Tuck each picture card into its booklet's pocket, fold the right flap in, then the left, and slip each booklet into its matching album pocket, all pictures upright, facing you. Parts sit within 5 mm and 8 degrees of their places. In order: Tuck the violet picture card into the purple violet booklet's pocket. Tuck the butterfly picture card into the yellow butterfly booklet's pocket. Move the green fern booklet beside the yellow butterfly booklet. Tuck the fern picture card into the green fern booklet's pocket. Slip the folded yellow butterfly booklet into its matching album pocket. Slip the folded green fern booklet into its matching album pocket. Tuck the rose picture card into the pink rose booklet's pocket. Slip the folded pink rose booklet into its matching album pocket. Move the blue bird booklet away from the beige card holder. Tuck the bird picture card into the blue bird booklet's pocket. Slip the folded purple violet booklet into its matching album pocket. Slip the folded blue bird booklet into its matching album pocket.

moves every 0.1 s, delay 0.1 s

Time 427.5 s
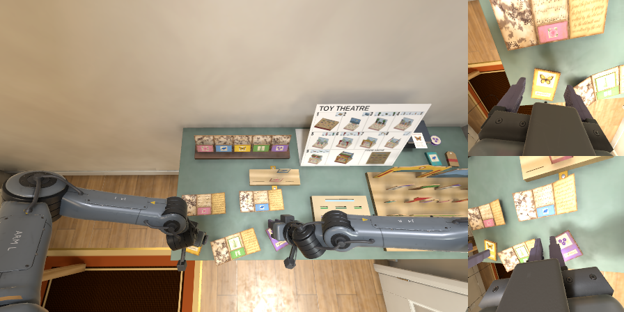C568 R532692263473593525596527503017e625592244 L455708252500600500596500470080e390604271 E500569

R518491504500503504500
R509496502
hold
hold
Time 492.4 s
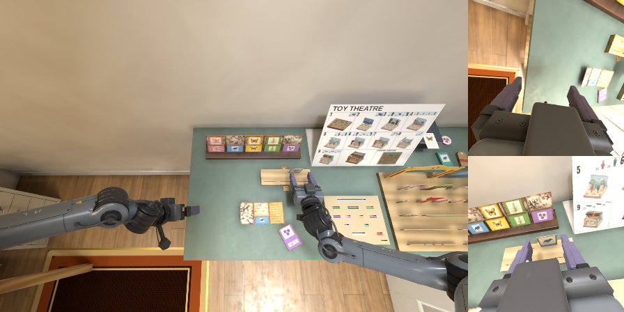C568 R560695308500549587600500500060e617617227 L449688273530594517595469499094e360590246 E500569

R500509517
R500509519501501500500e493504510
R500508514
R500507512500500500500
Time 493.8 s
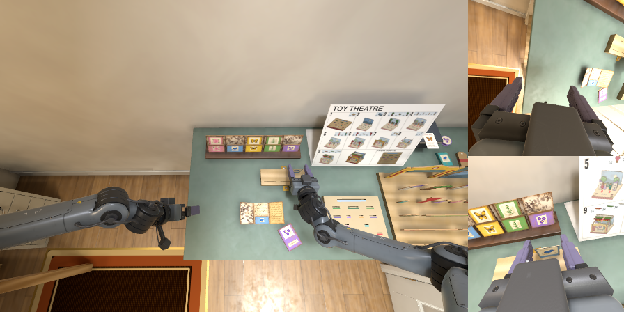C568 R560700318501548587600500499050e613620231 L449688273530594517595469499094e360590246 E500569

R500498500500500500497
R500490500
R499482499499500501500
R493483494494498503500 L500500500
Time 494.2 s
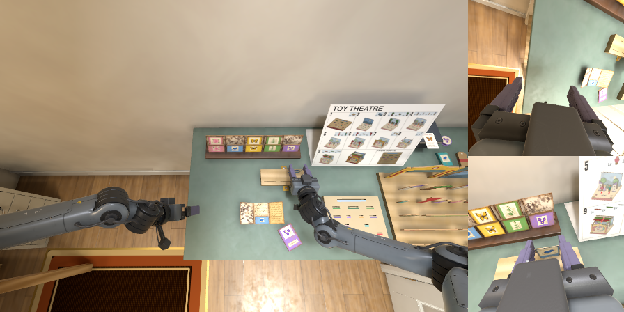C568 R559699318501548587600500499049e614619231 L449688273530594517595469499094e360590246 E500569

R485489488489497506500
R481493485487496507500
R479496484485496508500
R478498482484496507500e510483505
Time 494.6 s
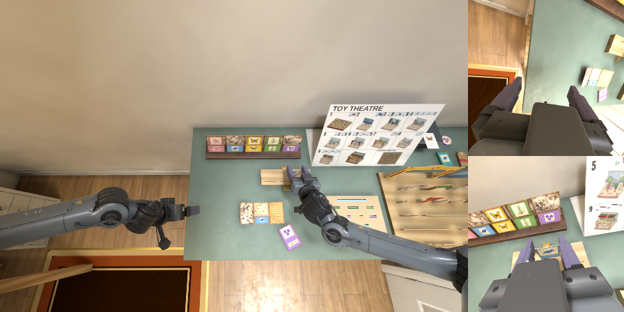C568 R553693312492562578600509503049e621610230 L449688273530594517595469499094e360590246 E500569

R477498482483496505500
R476500481483496503500
R477500481482496501500
R476502481482497499500
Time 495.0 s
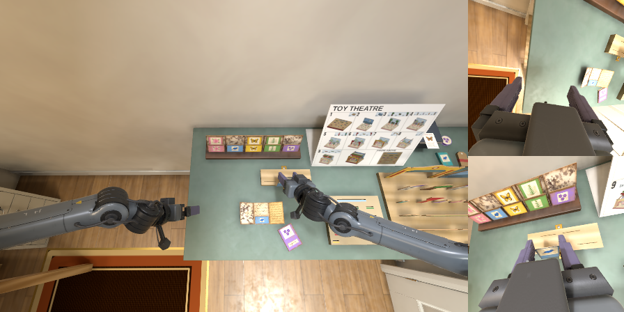C568 R544692306484576563598517505049e622607233 L449688273530594517595469499094e360590246 E500569

R477504482482498498500
R478507482482498497500
R480510484482499496500
R481514486483500495500
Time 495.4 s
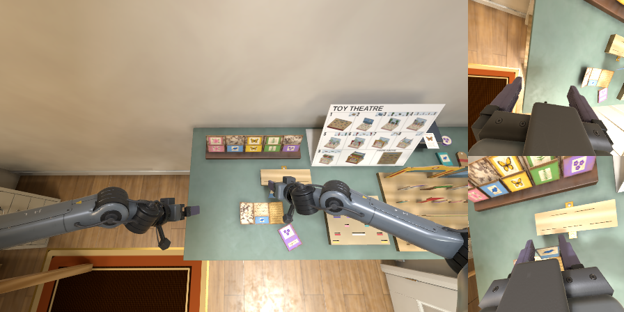C568 R533694297484592537599515504049e613613244 L449688273530594517595469499094e360590246 E500569

R482518486483500494500e461517530
R483520486483501493500
R484520488483501492500
R485518488485501493500e460508525
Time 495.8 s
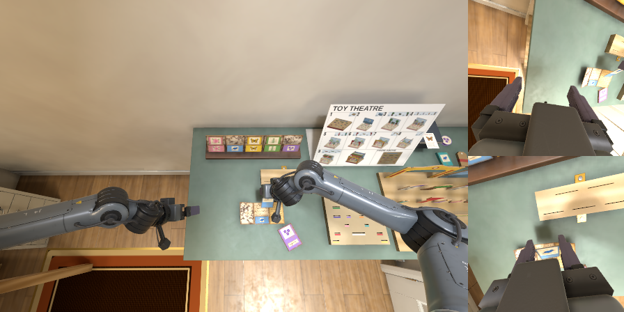C568 R527701292492598517600508501049e601618253 L449688273530594517595469499094e360590246 E500569

R488514490488501495500e469499523
R495508494493500497500e482496516
R498503498497500498500e493496509
Re498497504
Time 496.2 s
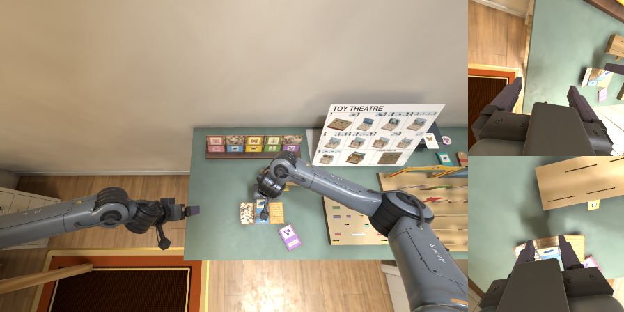C568 R522707288500600499600500499049e587619262 L449688273530594517595469499094e360590246 E500569

hold
hold
hold
R501508502500499500500
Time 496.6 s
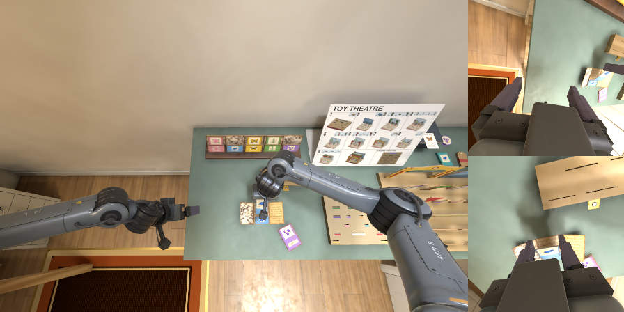C568 R521707287500600498600500499049e587619263 L449688273530594517595469499094e360590246 E500569

R501514504
R501514502500499501500
R500510501
R500508499
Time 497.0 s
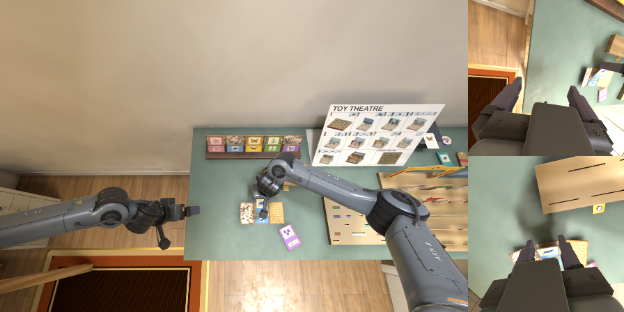C568 R522713288500600498600500501049e586620262 L449688273530594517595469499094e360590246 E500569

R499507498500500500500
R500509500
R500510503
R500511504
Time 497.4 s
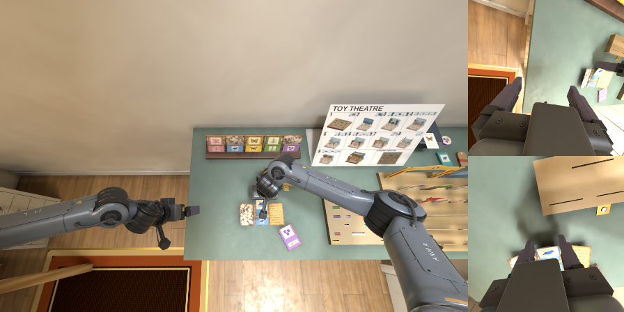C568 R522716289500600498600500501050e586621261 L449688273530594517595469499094e360590246 E500569

R500511503500500500510
R500507502501500500506
hold
hold
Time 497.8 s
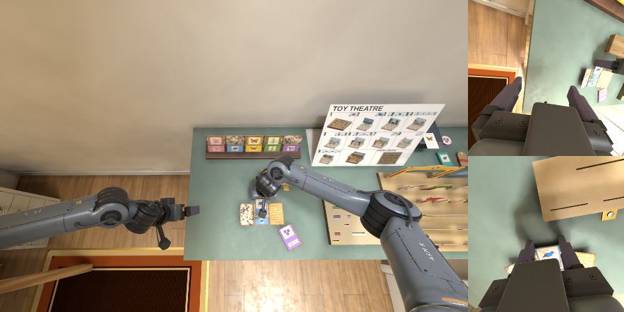C568 R522719290500600498600500501056e584622261 L449688273530594517595469499094e360590246 E500569

R500500500501500500500
R500499503507500500500
R500498507515500500500
R500498507518500500500
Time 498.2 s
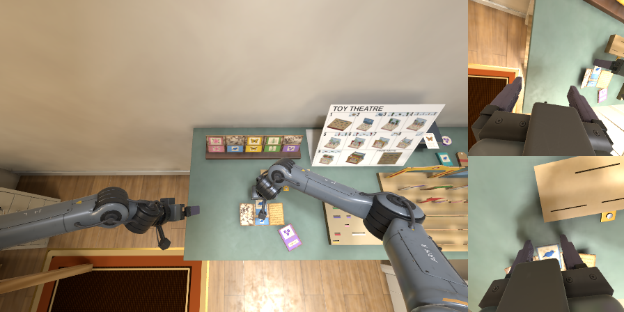C568 R522719291500600506600500501056e586622260 L449688273530594517595469499094e360590246 E500569

R500498507517500500460
R500500505511500501500
R500503502
hold
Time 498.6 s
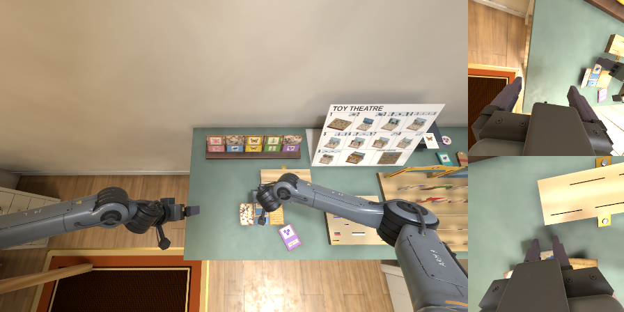C568 R522719293500597526600500501020e592622256 L449688273530594517595469499094e360590246 E500569

R499502500500500500500
hold
hold
R499501497
R498500494500499500500
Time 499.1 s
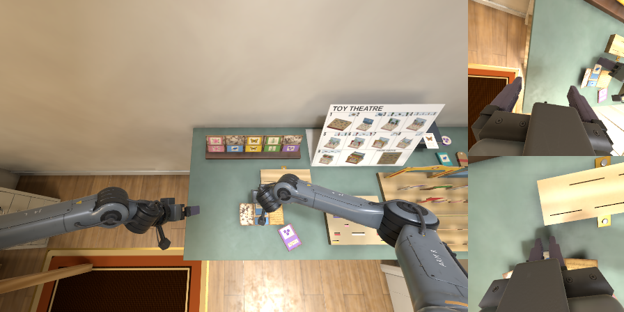C568 R522719293500597526600500501016e592622256 L449688273530594517595469499094e360590246 E500569

R498500491e502498501
R500500491
R500499491
R500500491
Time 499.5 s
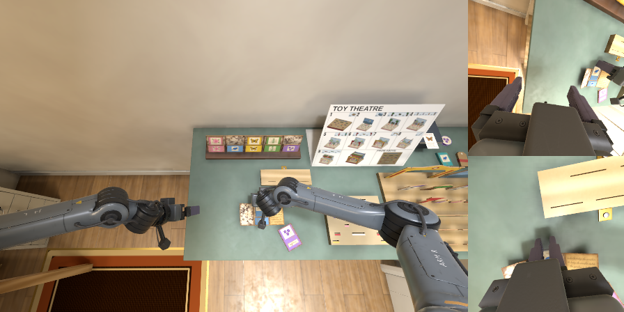C568 R521719289500597526600500502016e593621255 L449688273530594517595469499094e360590246 E500569

R500500495
R500500498
hold
hold
R500500499
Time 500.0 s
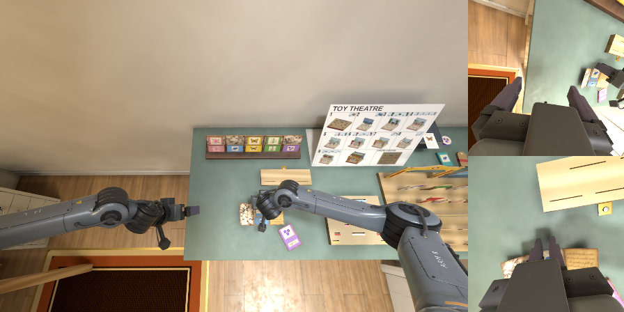C568 R521719288500597526600500501016e593622255 L449688273530594517595469499094e360590246 E500569

R500499498
R500499494
R500500492
R501500491
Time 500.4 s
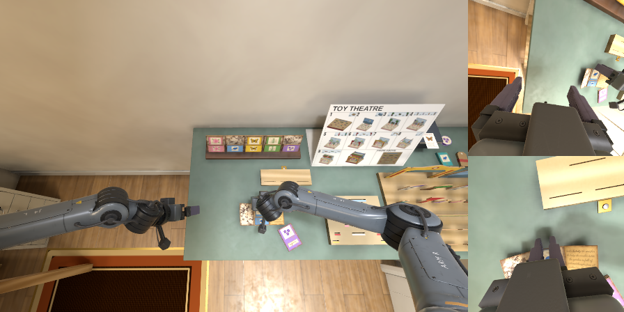C568 R521718286500597526600500502016e594622254 L449688273530594517595469499094e360590246 E500569

R501500492
R501500495
R500500498
hold
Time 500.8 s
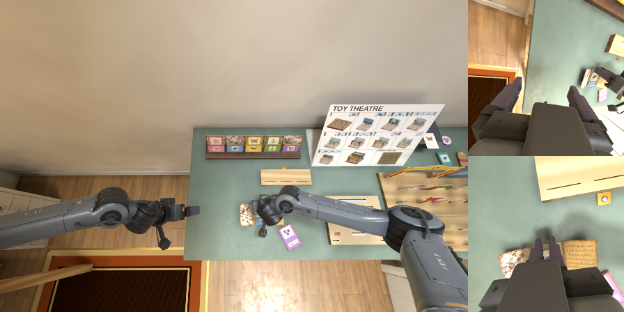C568 R522718283500597526600500502016e595622253 L449688273530594517595469499094e360590246 E500569

hold
R503491497499498500500
R508482492498496500540
R517479483495492499540e517488498
R525482473492487498540e521485497
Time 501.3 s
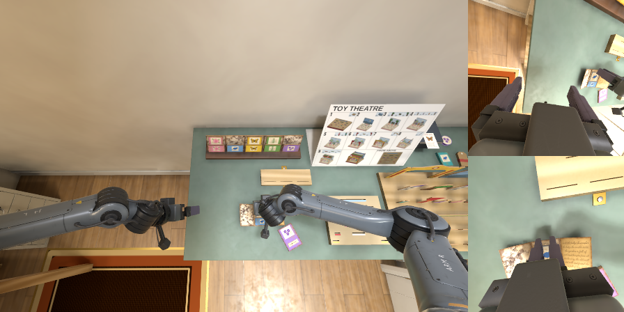C568 R523714281499597525600500505016e598621252 L449688273530594517595469499094e360590246 E500569

R529488468491485497540
R531494466491484497540
R530498466491485498540
R529499467491486498533
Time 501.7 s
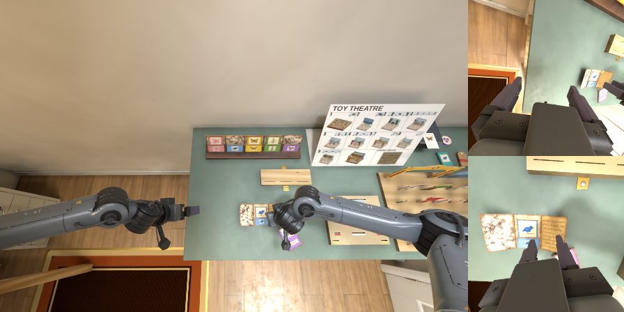C568 R535708268498599512597498526047e608614249 L449688273530594517595469499094e360590246 E500569

R524499473492488498500
R517499481495492499500
R509500491497496499500
R503500496
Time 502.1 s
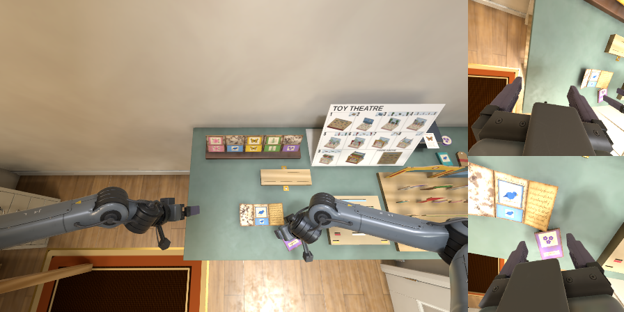C568 R545708256499600501591500542080e615610244 L449688273530594517595469499094e360590246 E500569

hold
hold
hold
hold
R500510501
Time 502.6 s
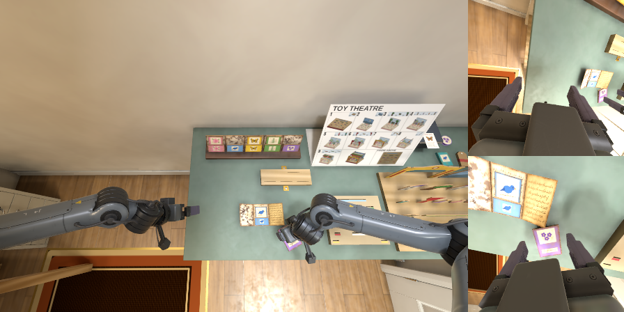C568 R546708255500600500590500543080e615609244 L449688273530594517595469499094e360590246 E500569

R501520501
R501521500e497505499
R500517500e497503500
R500514501e497504499
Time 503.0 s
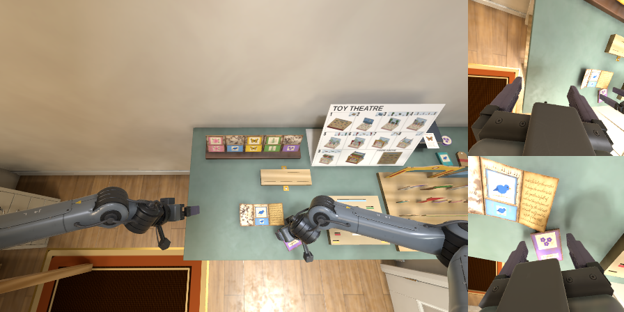C568 R546715256500600500590500543080e613612244 L449688273530594517595469499094e360590246 E500569

R500512499e498504499
hold
R500501501
hold
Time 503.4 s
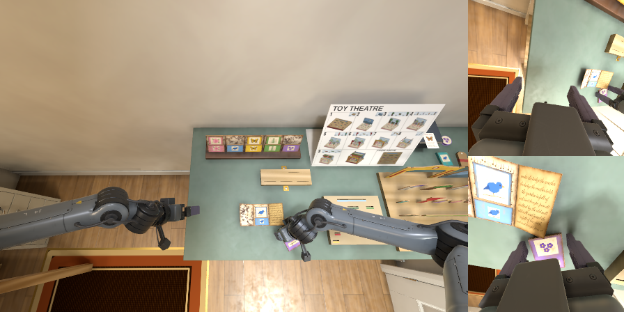C568 R546719255500600500590500543080e613613244 L449688273530594517595469499094e360590246 E500569

R500500500501500500481
hold
hold
hold
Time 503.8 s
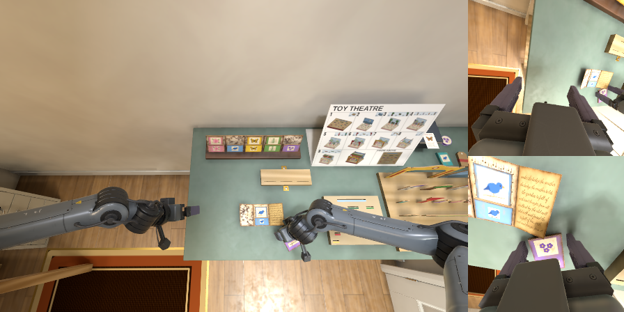C568 R546719256500600500590500543078e613613243 L449688273530594517595469499094e360590246 E500569

hold
hold
R500494501500500500496
R500484501501501501500
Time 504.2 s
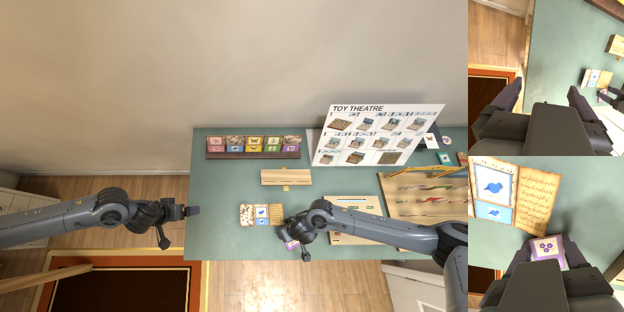C568 R546719256500600500590500543064e613613243 L449688273530594517595469499094e360590246 E500569

R501472505504502501500
R502462510509504502500
R503463522513506503500
R505473536514507503500
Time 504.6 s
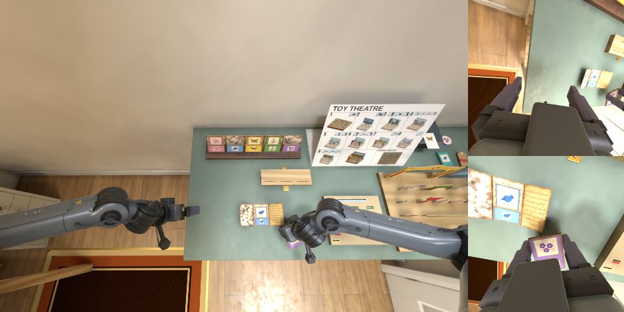C568 R547706259498599510592498539064e618608242 L449688273530594517595469499094e360590246 E500569

R506482547514507503500e511484497
R506487551514507504500e508486499
R507490551514506503500
R506490551514506503500
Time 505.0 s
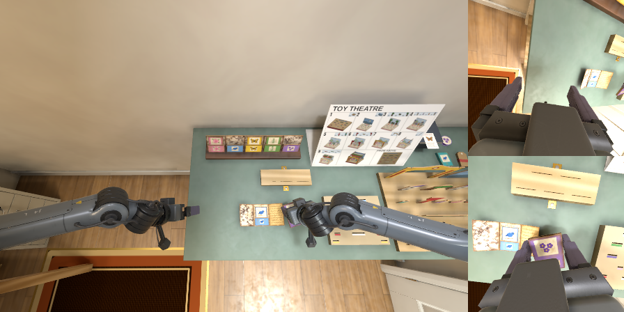C568 R550698279495595531596495528064e623601240 L449688273530594517595469499094e360590246 E500569

R506490551514507504500
R507490551515507504500
R507490551515506503500e498499504
R506490551514506503500e496501508
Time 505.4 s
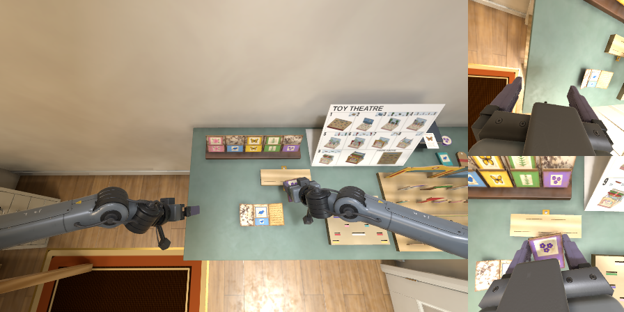C568 R553693304495584553598495517064e624600240 L449688273530594517595469499094e360590246 E500569

R506490551514507503500e494504508
R506491551514507503500e492507509
R506491550514506503500e490507510
R505491547513506503500e489508511
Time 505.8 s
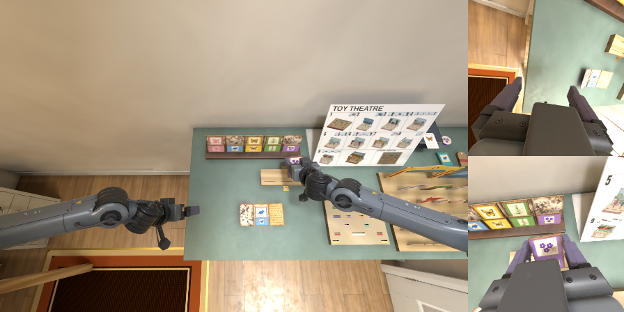C568 R556689324498573568600497507064e621601243 L449688273530594517595469499094e360590246 E500569

R505491540511505503500e489508510
R503493530508503502500e491506508
R502496518505502501500e494503506
R501498508503501501500
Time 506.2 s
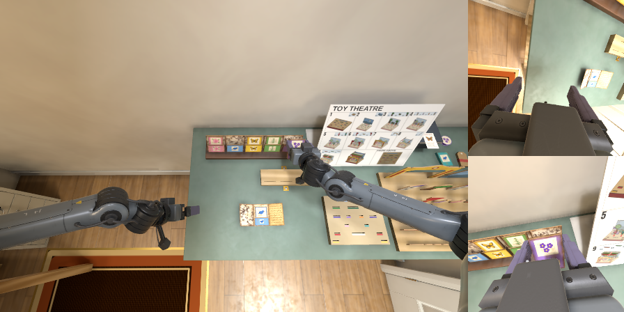C568 R558686341500562578600500500064e617604248 L449688273530594517595469499094e360590246 E500569

hold
hold
hold
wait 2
R499496510507500500500
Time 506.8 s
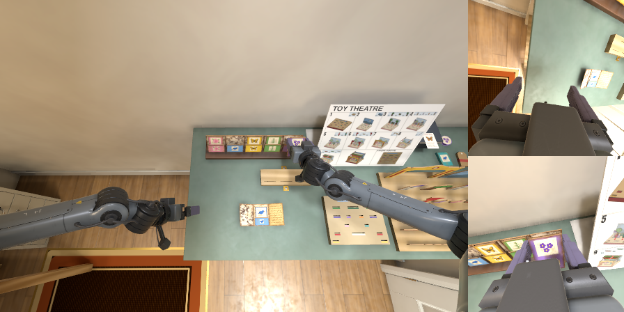C568 R558686341500561579600500500064e616604248 L449688273530594517595469499094e360590246 E500569

R499492520515500500500
R499492524518500500500
R500494522517500500500
R500500516512500500500
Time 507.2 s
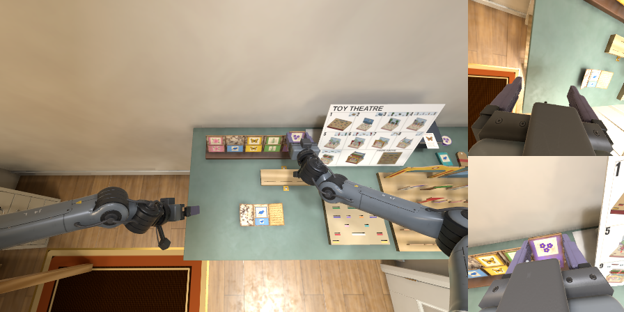C568 R558683349500544590600500500064e610610250 L449688273530594517595469499094e360590246 E500569

R500507508507501500500
R500512501504501500500
R500514497e492507502
R500517494e493506501
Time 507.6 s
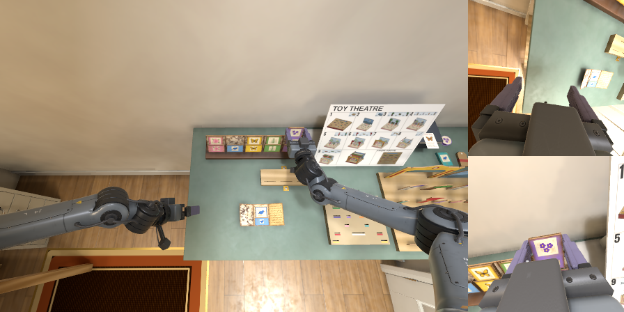C568 R558686352501535594600500499064e606614251 L449688273530594517595469499094e360590246 E500569

R500520493
R499521492
R500518494
R501510497
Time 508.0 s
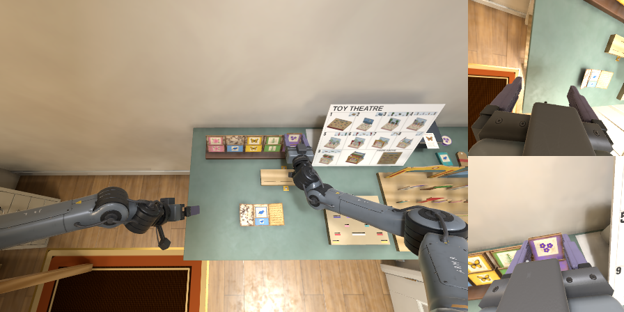C568 R558695349501535594600500499064e601619251 L449688273530594517595469499094e360590246 E500569

R500503499
hold
R500500500
R500500500500500500510
R500500500500500500508
hold
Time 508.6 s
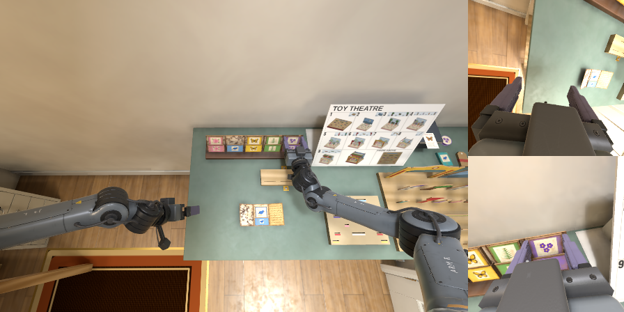C568 R558696349501535594600500499064e601620250 L449688273530594517595469499094e360590246 E500569

hold
R500499498 L502501500500500499460
R500496488 L513505499499500497460
R501494477498499500460 L526509498498501495460
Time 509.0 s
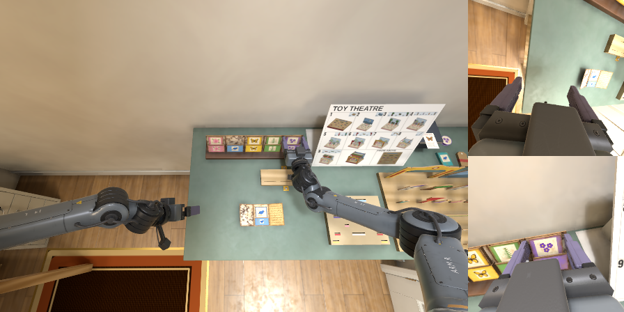C568 R557696348501535594600500499072e601620250 L450689273531593517595468499094e360591246 E500569

R500497470493497503460e522486491 L538513498497501492460
R497500468489496506469e526481490 L544516499496501490460
R495504468486495507500e526480489 L546517498496501490473
R494506467485494508500e525479488 L546517497496501490500
